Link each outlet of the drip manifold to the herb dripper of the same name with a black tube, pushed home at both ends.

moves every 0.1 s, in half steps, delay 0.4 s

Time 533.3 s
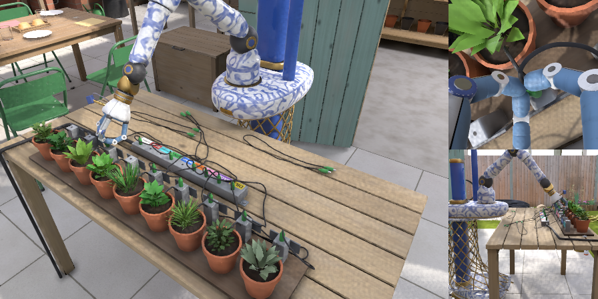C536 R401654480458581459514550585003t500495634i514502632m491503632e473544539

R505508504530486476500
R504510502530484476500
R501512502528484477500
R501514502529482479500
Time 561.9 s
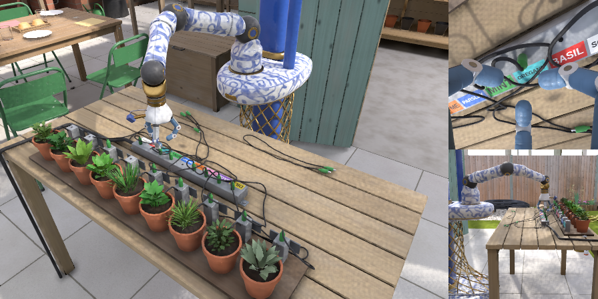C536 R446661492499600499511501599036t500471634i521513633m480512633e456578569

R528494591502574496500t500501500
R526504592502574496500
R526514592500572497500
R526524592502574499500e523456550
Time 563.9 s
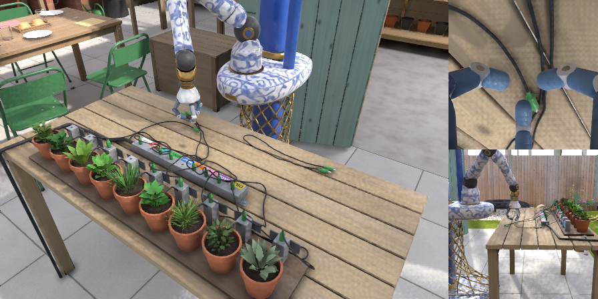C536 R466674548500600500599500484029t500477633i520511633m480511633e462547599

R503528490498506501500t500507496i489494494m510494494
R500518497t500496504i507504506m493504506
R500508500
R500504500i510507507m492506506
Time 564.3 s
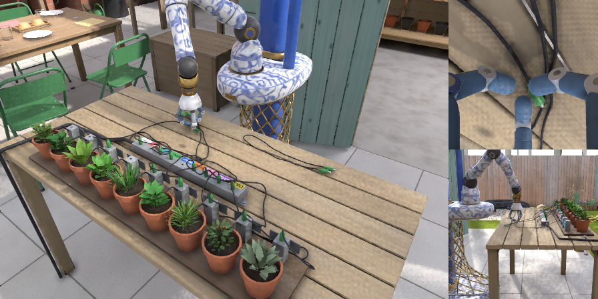C536 R468680542500600501597500474006t500486629i508505627m491505627e461552590

Ri510507507m496503502
Ri510508507
Ri509508507
Ri503503502
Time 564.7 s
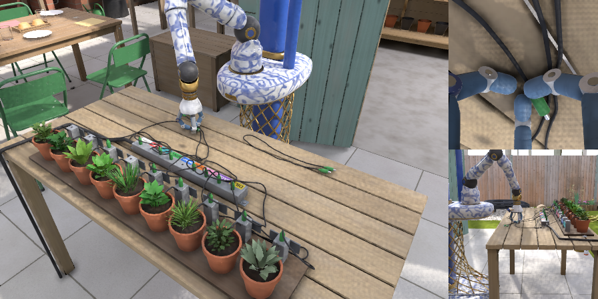C536 R468682542500600500596500473015t500483632i511505628m486508632e460553588

hold
R501500502i501502502
hold
hold
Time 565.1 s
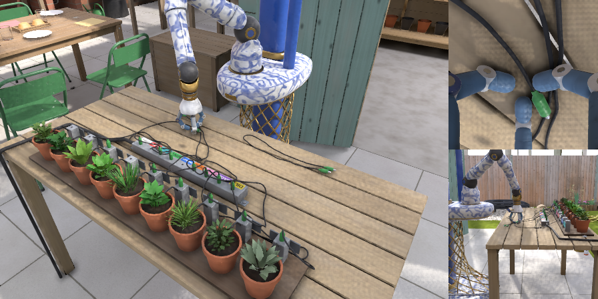C536 R468683541500600500596500473021t500482633i517509633m484509633e460553588

R500500500i501502502
Rt500502500i499500501m502499500
Rt500505500i496498500m504497500
Ri495497500m504497500
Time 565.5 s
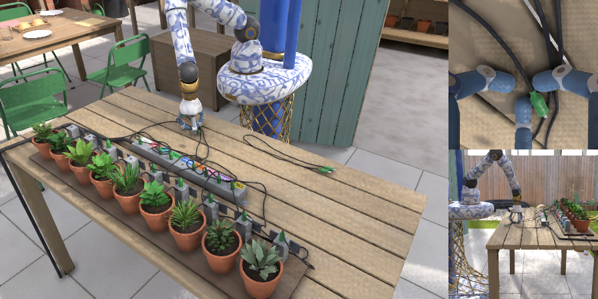C536 R468683542500600500596500473021t500482633i517509633m484509633e460553588

Rt500505500i495497500m505497500
Rt500504500i495497500m505498500
Rt500504500i495497500m505498500
Rt500505500i495497500m505497500
Rt500505499i495497499m505497499
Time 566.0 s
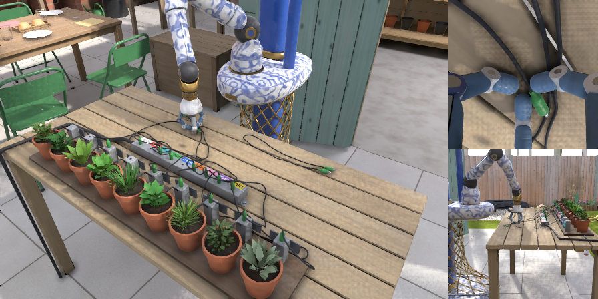C536 R468683542500600500596500473013t500487633i514508633m487507633e460553588

Rt500506499i499500499m506497499
Rt500506499m506498499
Rt500506499m506498499
Rt500506499m506497499
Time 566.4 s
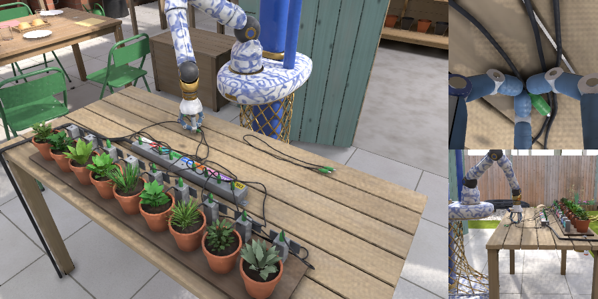C536 R468682542500600500596500473005t500491633i511506634m491504634e460553588

Rt500503498i496497498m504498497
Rt500505496i493495495m507496494
Rt500507494i490493493m510494492
hold
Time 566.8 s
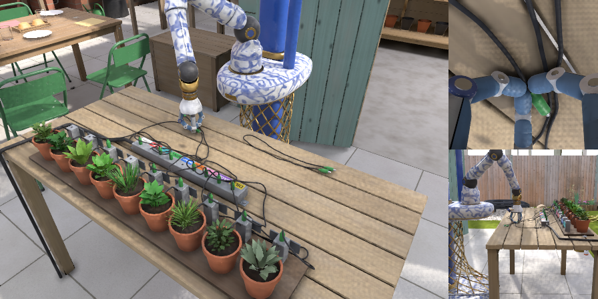C536 R468682542500600500596500473002t500495634i512508634m494504635e460553589

R500500500
R501494502
R500486503
R500474503t500505496i494496495m508495494
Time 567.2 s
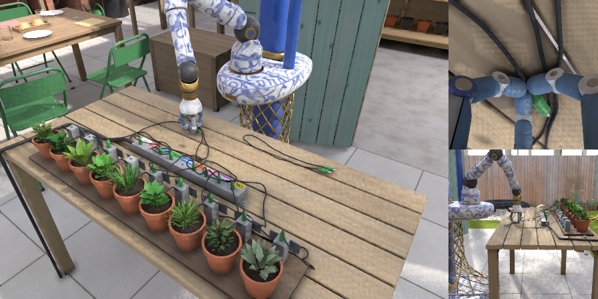C536 R468682542500600500596500473000t500495633i511507633m494504634e460553588

R498464504t500504498i495497497m506496496
R496458505
R495458506e508480531
R496472505
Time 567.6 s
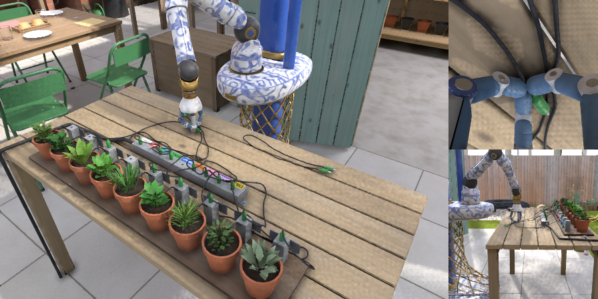C536 R468680542500600500596500473000t500495633i510507633m494504634e461552589

Rt500505497m507496495
Rt500504497
hold
R498498501
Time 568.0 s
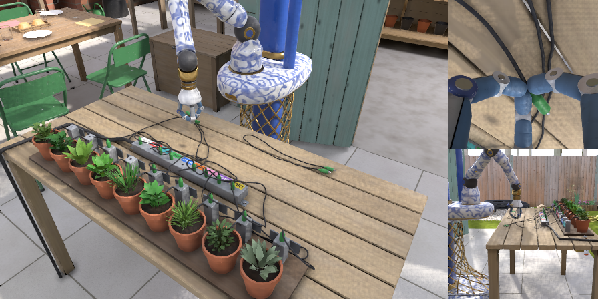C536 R467671543500600499596500473001t500495634i511507634m493504634e464546596

R490488503498492504500
R478478504494482509500
R456470507488468521500
R434466511482452533500
R423466513482444540500
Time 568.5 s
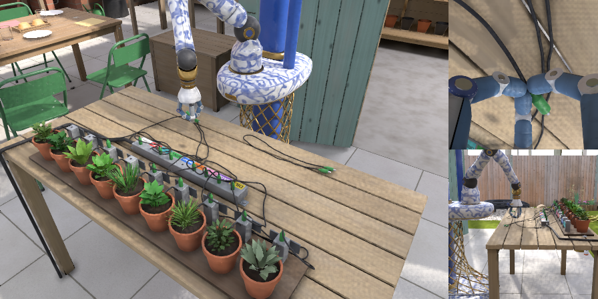C536 R467671543499600499597500474001t500495634i511507634m493504634e464545597

R420468516484444543500t500505497i494496496m508496495e535468532
R419472514488446545500t500505496i493496495m508495494e511490546
R417474515492446547500t500506496i493495495m509495494e485512565
R416476513495450551500i492495494m510494493e467528578
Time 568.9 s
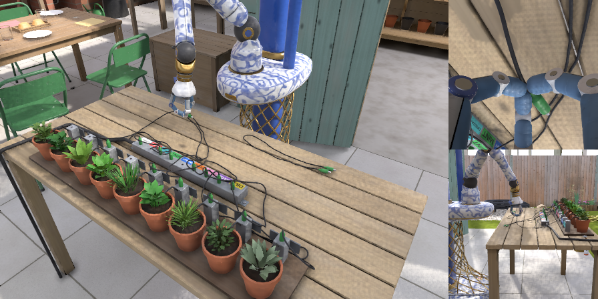C536 R455664545482598487598518502001t500495634i511507634m493504634e472537603

R412476511495452555500t500507495m511494492
R412476511498456558500i491494493
R412476511502458560500
R413480513503462562500
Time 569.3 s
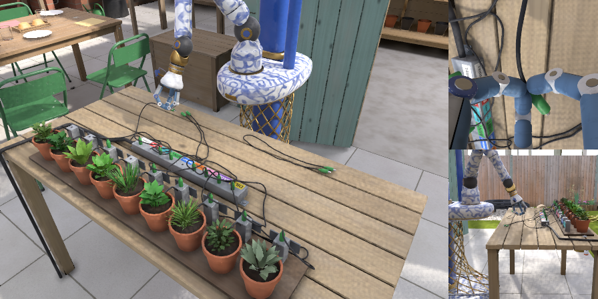C536 R436658548460586468578550537001t500495634i510507634m493504634e471538615

R418482512504466564500
R435486509503476549500
R457492506502488530500
R480496502500494514500
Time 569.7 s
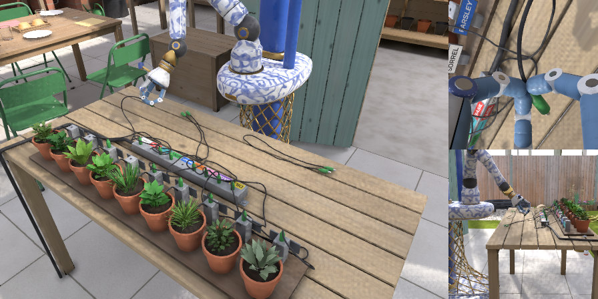C536 R419653550443568454541572556000t500495633i510507634m494504634e465545627

R493498500t500505496i494496495m508495494
Rt500504498i496497497m507496496
hold
Rt500504497
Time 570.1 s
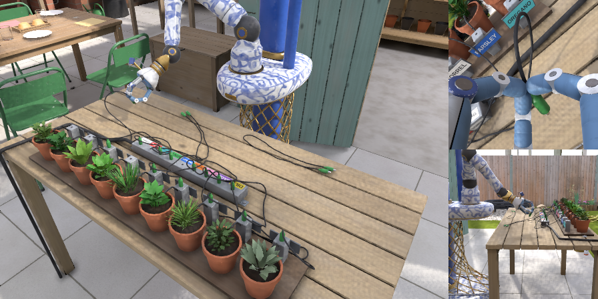C536 R405649552432548444502577563000t500495633i510507634m494504634e460557637

Rm507496495
B501500500
B506497500
B516491500
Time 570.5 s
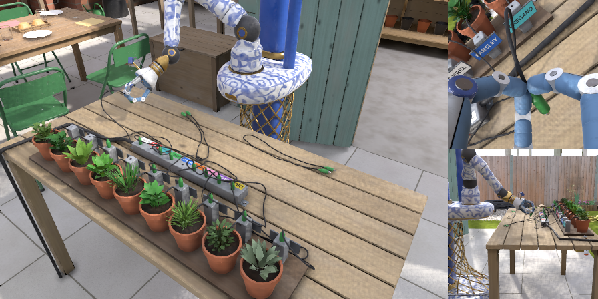C536 R404649552432547443501578563001t500495634i511507634m493504635e460557637

B526486500
B534482500
B538480500
B538479500
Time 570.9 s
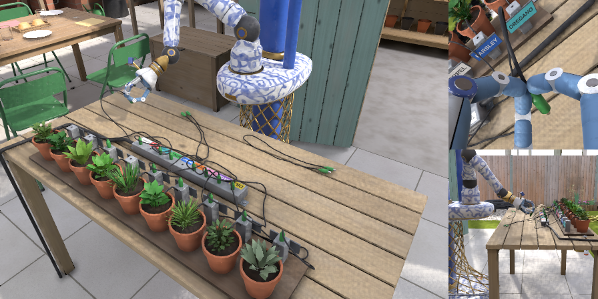C536 R403649551432547444501578563001t500495634i511507634m493504635e457557636

B535481500
B530484500
B521489500
B511494500
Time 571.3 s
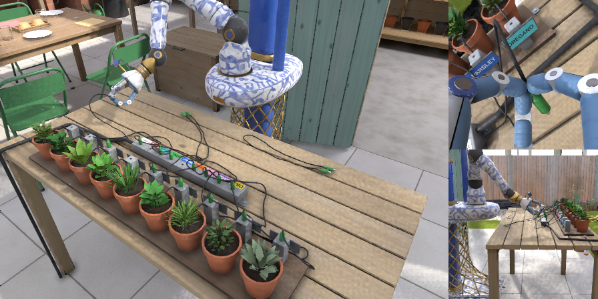C536 R389649545432547444501578563001t500495634i511507634m493504635e445557630

hold
hold
hold
hold
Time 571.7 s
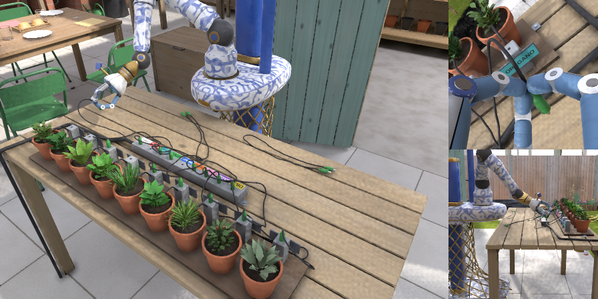C536 R375650538432547444501578563001t500495634i511507634m493504635e431557625

hold
R499496498
R491482487
R480462472
R465436454
